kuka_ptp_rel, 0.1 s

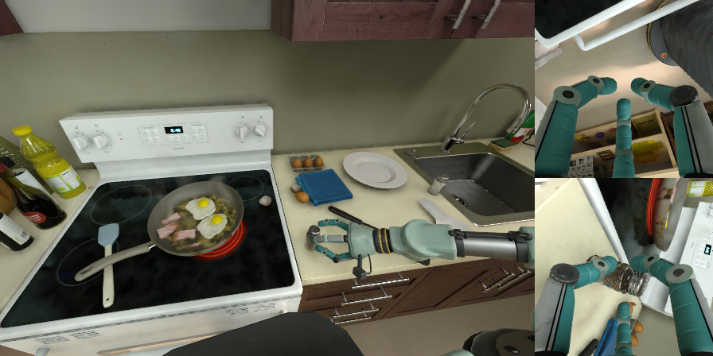R joints 47 85 -85 125 132 -7 -39, 392 -255 125, 51 70 -50, 66 5 75, 52, tips 0 -17 147, 15 9 147, -58 33 147. L joints 135 83 -117 134 -116 123 -81, 299 380 286, 0 0 -100, 0 -100 0, 20, tips 0 18 147, 15 -9 147, -15 -9 147. Torso joints 464. Base. Head -15 40. Camera 106 -23 649, 74 -20 -64, -27 -96 0

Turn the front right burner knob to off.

R: PTP_REL {A1 1.05, A2 2.34, A3 1.67, A4 1.51, A5 -0.92, A6 -2.35, A7 4.08}
R: GRIP(52.1)
L: GRIP(19.3)
